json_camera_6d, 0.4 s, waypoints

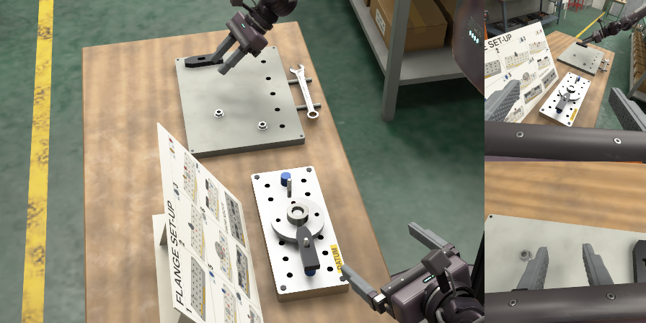R -54 -235 1813, -68 69 26, -40 -64 66, 41. L 201 130 1082, -45 -39 80, 85 -47 25, 110. Base. Camera 1208, -4 -70 -71
{"right": {"position": [-0.054, -0.235, 1.813], "rotation": [-0.620, -0.342, -0.706, -0.398, -0.638, 0.659], "gripper": 0.041}, "left": {"position": [0.201, 0.130, 1.082], "rotation": [-0.284, -0.790, -0.543, 0.846, -0.473, 0.247], "gripper": 0.110}, "base": [0.000, 0.000, 0.000]}

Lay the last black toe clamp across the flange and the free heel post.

{"right": {"position": [-0.087, -0.292, 1.907], "rotation": [-0.655, -0.437, -0.616, -0.194, -0.691, 0.696], "gripper": 0.041}, "left": {"position": [0.201, 0.130, 1.082], "rotation": [-0.284, -0.790, -0.544, 0.846, -0.474, 0.246], "gripper": 0.110}, "base": [0.000, 0.000, 0.000]}
